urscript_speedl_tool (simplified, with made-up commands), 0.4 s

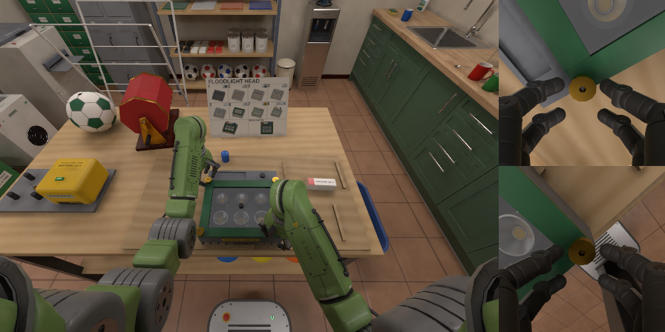R 91 661 233, 0 100 0, 74 0 -68, 36, tips 19 -26 147, 18 26 147, -18 26 146, -18 -26 146. L -177 663 464, 0 100 0, -54 0 -84, 36, tips 18 26 147, 18 -26 147, -18 -26 146, -18 26 146. Base. Head 0 52. Camera 787, 0 79 62, 100 0 0

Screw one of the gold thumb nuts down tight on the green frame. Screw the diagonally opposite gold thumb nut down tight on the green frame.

right: speedl(in_tool([-0.001, 0.001, 0.000, 0.00, 0.00, 0.00]), a=5)
right: rq_move(201)
right: set_thumb([0.000, 0.011, -0.001])
right: set_index([0.000, -0.015, 0.000])
right: set_middle([0.000, -0.020, 0.000])
right: set_ring([0.000, 0.020, 0.000])
left: speedl(in_tool([-0.002, 0.002, -0.002, 0.00, 0.00, 0.00]), a=5)
left: rq_move(201)
left: set_thumb([0.000, -0.013, 0.000])
left: set_index([0.000, 0.013, 0.001])
left: set_middle([0.000, 0.021, 0.000])
left: set_ring([0.000, -0.021, 0.000])
set_base([0.000, 0.000, 0.000])
set_head([0.00, 0.00])
